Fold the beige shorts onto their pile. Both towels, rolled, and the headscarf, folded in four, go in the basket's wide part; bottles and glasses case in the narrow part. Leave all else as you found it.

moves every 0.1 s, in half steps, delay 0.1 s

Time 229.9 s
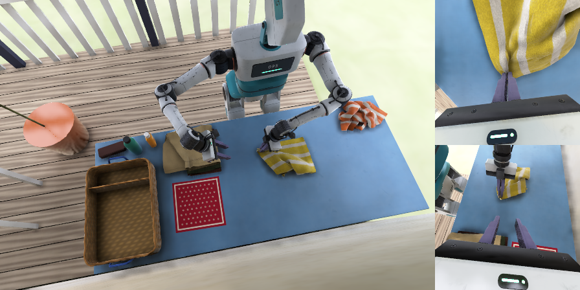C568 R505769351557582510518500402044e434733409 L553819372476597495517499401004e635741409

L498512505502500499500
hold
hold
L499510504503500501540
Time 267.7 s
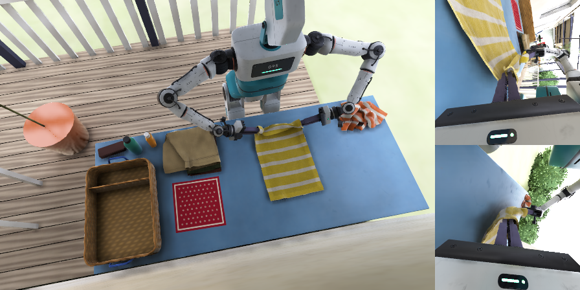C568 R552807397591537517535408517004e434737408 L603807406409537483461408504004e690742476

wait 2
R498500501
R499506503501500502500 L501506502501500497500
R499518504499500509500 L499516504503500490500
R498526507499500515500 L500524506504500486500
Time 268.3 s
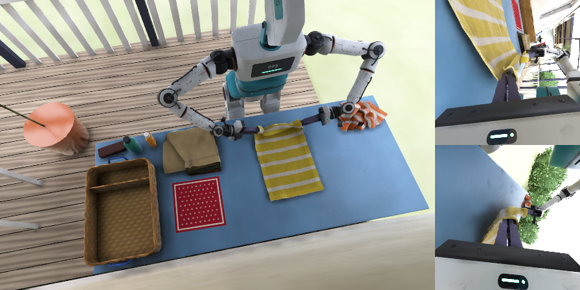C568 R552808398591539517536408518004e435737407 L603808407409539484460408504004e690742476

R498526507499502515500 L500526506503500484500
R498526507497502516500 L498528507503500484500
R498528507497500516500 L499528509503500484500
R499522504498500513500 L500522506502500489500
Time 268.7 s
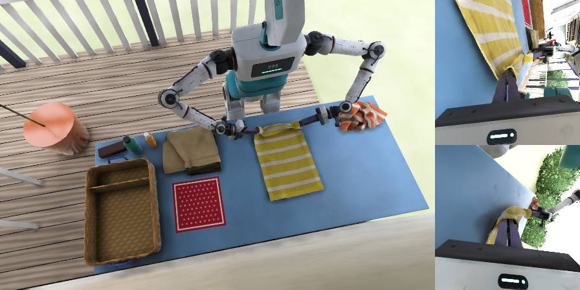C568 R552814399586549515546413519004e438734404 L603814408414549485450414502004e690741475

R499510503 L501510502502500493500
hold
hold
hold
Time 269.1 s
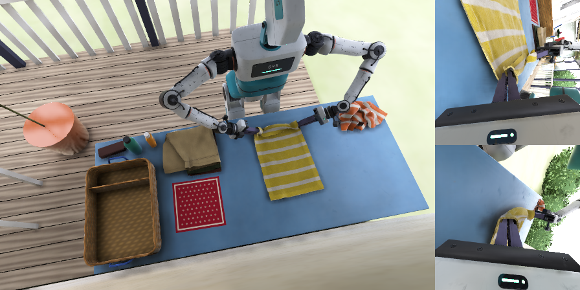C568 R552816400584552515549415520004e439733403 L603816409416553485446416502004e689741475

R500502500501500502510 L501500502500500500510
R500502500501500502509 L501500502500500500509
hold
hold
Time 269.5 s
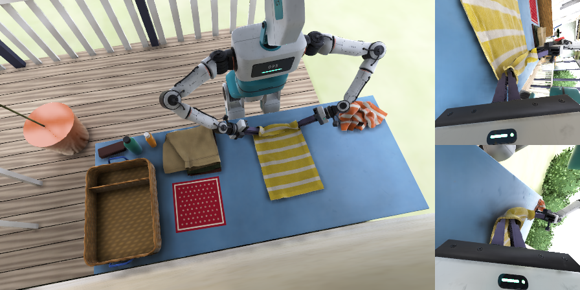C568 R552816400583553515550416520013e439733402 L603816409416553485447416502004e690741475

hold
hold
hold
hold
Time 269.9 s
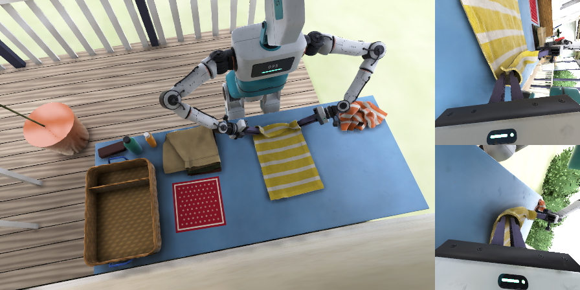C568 R552816400583553515550416520013e439733402 L603816409416553485446416502013e690741475

hold
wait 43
R490498497 L509500501
R480498496 L520498502
R478496497 L522496503
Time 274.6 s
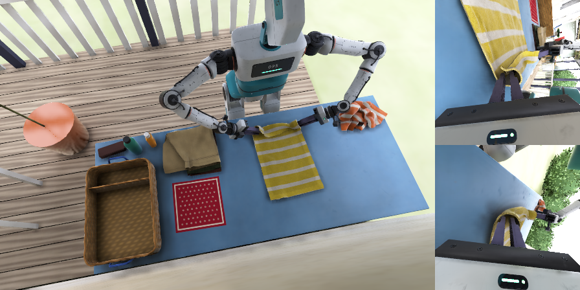C568 R551816400583553515550416520013e438732404 L604816409416553485446416502013e690741476

R478496497 L523496505
R478498497 L523498505
R478498497 L522498503
R479498494e482502521 L522498503
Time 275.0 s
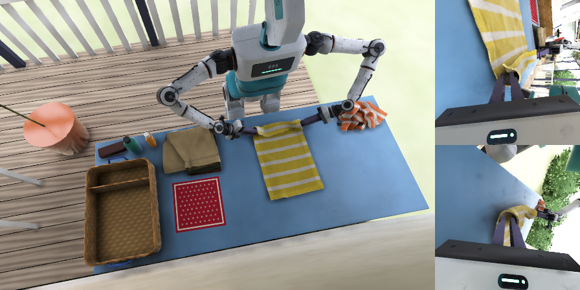C568 R546816399583553515550416520013e435731407 L609815410416553485446416502013e690740479

R477496495 L525496504
R469486496 L529486505
R462474494 L536476507
R459470493 L541470507
